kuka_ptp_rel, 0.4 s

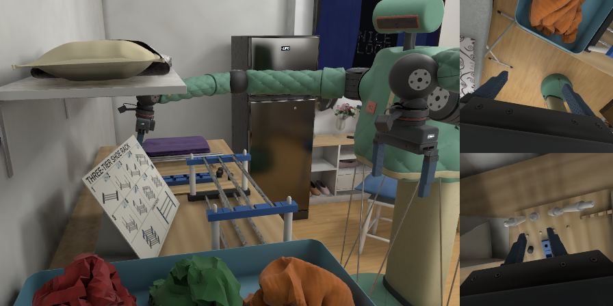R joints 90 36 -89 72 -99 79 -140, 1015 -275 181, 24 -1 -97, -6 -100 0, 42. L joints 14 111 -12 123 108 -82 34, 529 562 305, 0 0 -100, 13 -99 0, 110. Torso joints 622. Base. Camera 1060 1151 590, -27 -92 -30, -96 28 -1

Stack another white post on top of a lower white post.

R: PTP_REL {A1 -2.16, A2 -3.25, A3 -0.30, A4 -7.00, A5 -0.53, A6 -2.83, A7 -3.98}
L: PTP_REL {A1 0.07, A2 0.02, A3 -0.06, A4 0.03, A5 0.00, A6 0.01, A7 0.00}
